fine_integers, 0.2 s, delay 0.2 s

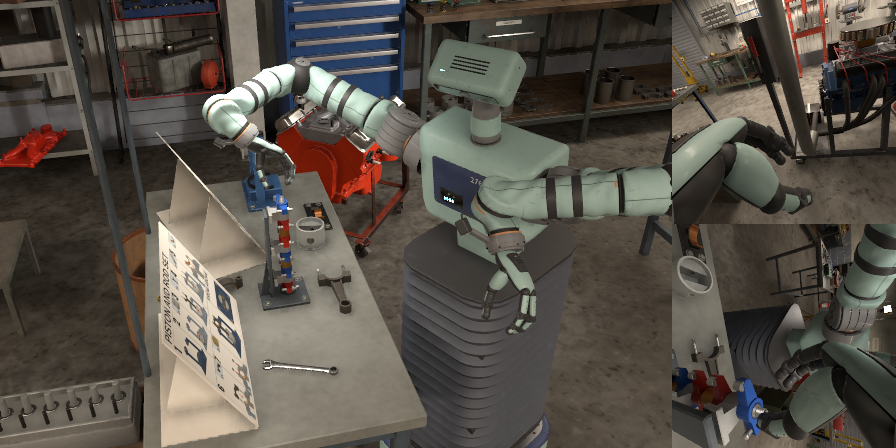R 391 -335 310, 17 50 -85, -97 24 -5, 39, tips 12 14 104, 20 66 105, 5 65 105. L 451 342 336, 47 -1 -88, -1 -100 1, 38, tips 13 -14 105, 20 -65 105, 5 -64 106. Base. Camera 1229 813 1074, -56 -63 -53, -74 67 -2
39121,-33547,31022,-16400,20658,4108,3890,1225,1399,10425,2015,6559,10520,535,6537,10520,45094,34234,33607,30360,-149,7665,3801,1298,-1380,10475,2015,-6455,10537,511,-6427,10580,0,0,0

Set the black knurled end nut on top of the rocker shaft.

39511,-33916,31067,-19656,18580,2979,4289,1233,1219,10420,2011,6691,10512,532,6671,10519,45040,34198,33636,30353,-155,7668,3806,1302,-1382,10479,2009,-6376,10529,507,-6432,10576,5,-6,2
